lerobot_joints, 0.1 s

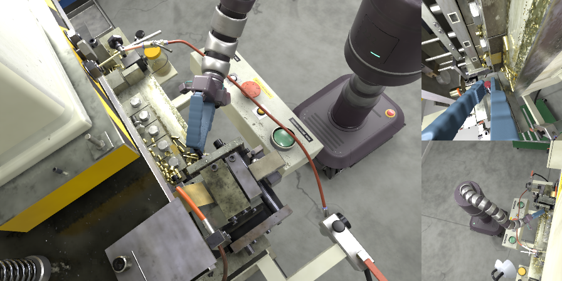R joints 42 26 -14 19 -61 -25 -60, 771 -6 953, 73 67 -13, -18 0 -98, 15. Torso joints 242. Camera 777 291 1656, -7 -38 -92, -83 54 -16
{"j1.pos": 42.0, "j2.pos": 25.8, "j3.pos": -13.6, "j4.pos": 19.4, "j5.pos": -61.5, "j6.pos": -25.1, "j7.pos": -59.5, "grip.pos": 13, "t1.pos": 242.0}

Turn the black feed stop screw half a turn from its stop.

{"j1.pos": 41.3, "j2.pos": 24.4, "j3.pos": -13.9, "j4.pos": 19.7, "j5.pos": -63.8, "j6.pos": -23.8, "j7.pos": -50.8, "grip.pos": 0, "t1.pos": 242.4}
